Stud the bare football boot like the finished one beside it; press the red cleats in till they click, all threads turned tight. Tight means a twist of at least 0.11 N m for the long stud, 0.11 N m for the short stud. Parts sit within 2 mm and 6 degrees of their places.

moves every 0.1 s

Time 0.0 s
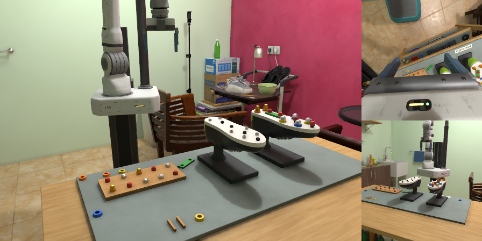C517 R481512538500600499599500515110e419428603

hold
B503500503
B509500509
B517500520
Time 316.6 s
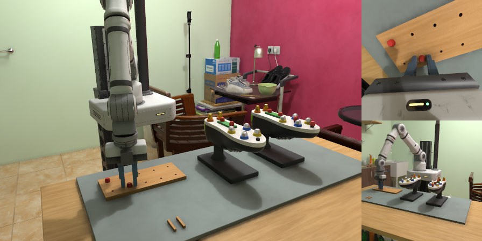C517 R463600426500600500598500522023e453464479

hold
hold
R500499500500500500477
hold
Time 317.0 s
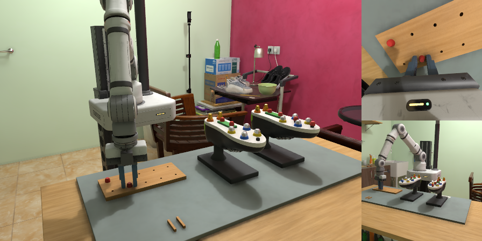C517 R463600426500600500598500522017e453465478

hold
hold
hold
hold
R500494501
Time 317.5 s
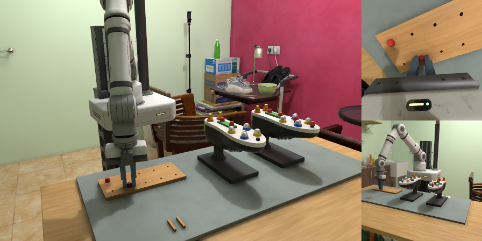C517 R463600426500600500597500522014e453465478

R501486501
R505476501
R513469502
R527468504500499500500
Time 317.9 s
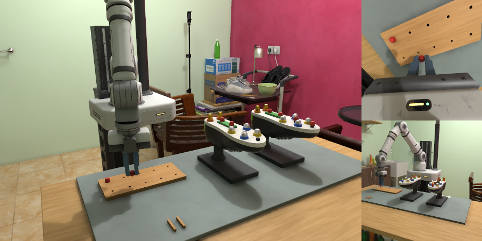C517 R467589426500600500597500522014e454459484

R540470506500497500500
R547474506500496500500
R549476507501495500500
R549477507501494499500
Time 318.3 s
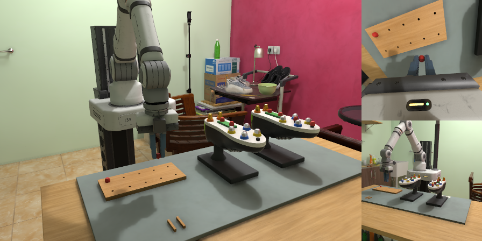C517 R487577430499600500596500529014e462454491

R550477507500494499500
R549478507500494500500
R549477507500494500500
R549477507500494499500
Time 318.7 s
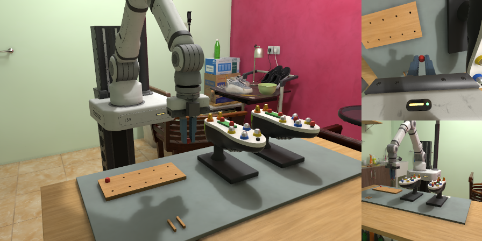C517 R509567433500600500593500537014e471453497

R549477507500494499500
R549477507500495500500
R550478507500495500500
R550480507501494500500
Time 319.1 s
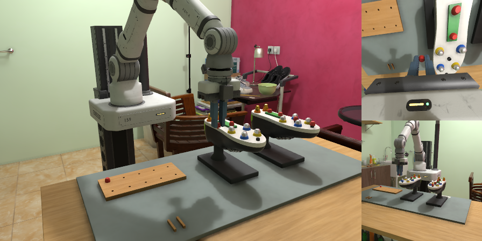C517 R531557437500600500589500545014e479454501

R549483507501494499500
R543496506500494499500
R533508505500494500500
R519514502500496500500
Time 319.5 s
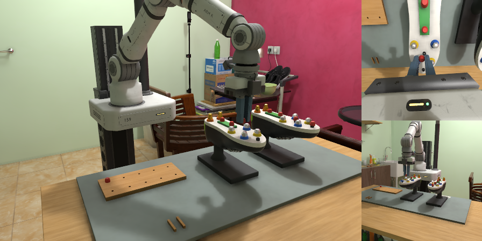C517 R548557440499600500585500553014e488459502

R507514501500497499500
R501509501
R500504500
hold
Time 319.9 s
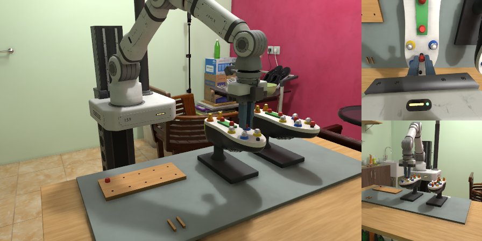C517 R549561440500600500584499554014e490462501

hold
hold
hold
R499503501
R499506501
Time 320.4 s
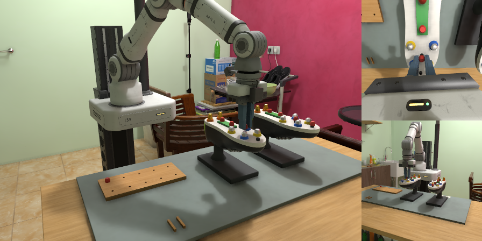C517 R548561440500600500584499554014e490462501

R500506500
R500505500
R500506500
R500508500
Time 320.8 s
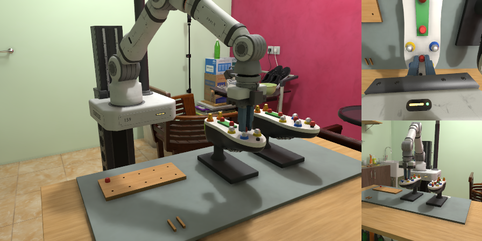C517 R548563440501600500584499554014e491462500

R500510500
R500512500
hold
hold
hold
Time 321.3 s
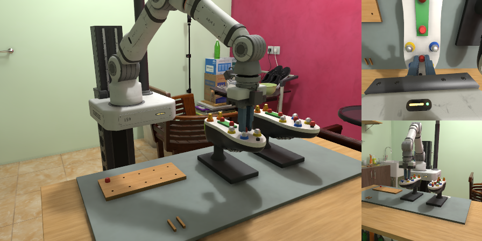C517 R548564440501600500584499554014e491463500

R500507500
R500503500
R500500500
R500498500
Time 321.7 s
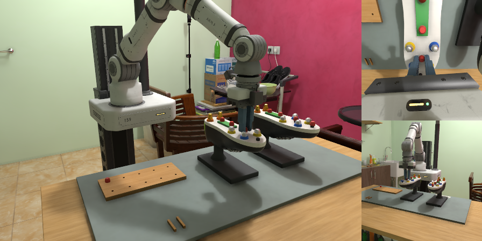C517 R548564440500600500584500554014e491463500

R500497500
hold
hold
R500497500500500500510
R500497500500500500508
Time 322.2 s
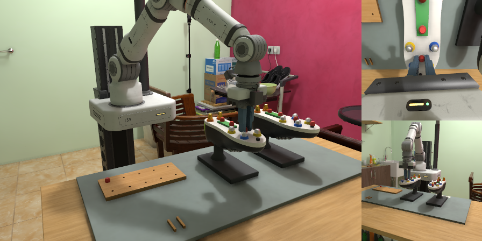C517 R549563440500600501584500554017e491462500

hold
hold
hold
hold
hold
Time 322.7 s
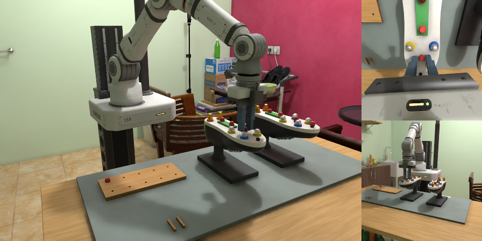C517 R548563440500600501584500554022e491462500

hold
R499494500
R498486500
R490478500499501500500
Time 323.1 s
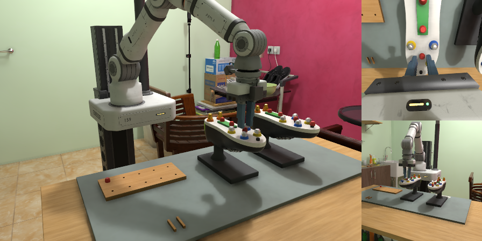C517 R548559440500600500584500554022e490461501

R480475500500503500500
R464483499500504500500
R452495498500504500500
R446505498500504500500
